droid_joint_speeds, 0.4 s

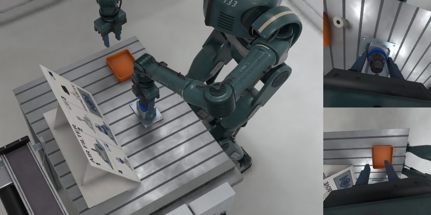R joints 106 46 -109 108 -82 79 138, 439 -191 152, 1 0 -100, -98 -20 -1, 41. L joints 90 24 -104 98 88 -76 -104, 440 60 68, 0 -1 -100, -3 100 -1, 58. Torso joints 359. Base. Camera 922 992 1575, -28 -48 -83, -87 50 0

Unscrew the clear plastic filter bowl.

[0.00, 0.00, 0.00, 0.00, 0.00, 0.00, 0.00, 0.62, -0.01, 0.01, 0.01, 0.01, -0.01, -0.01, -0.32, 0.66, -0.001, 0.000, 0.000, 0.000]
